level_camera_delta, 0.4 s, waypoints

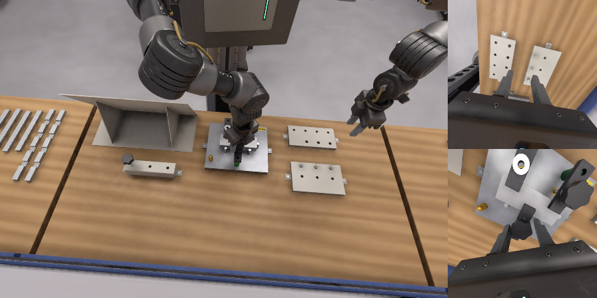R 80 747 426, -1 100 0, 81 0 59, 47. L 453 630 436, 0 100 0, -7 0 -100, 38. Base. Camera 857, 3 88 48, 100 -3 0

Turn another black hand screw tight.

R500500499500387500500 L500500500 B500500500
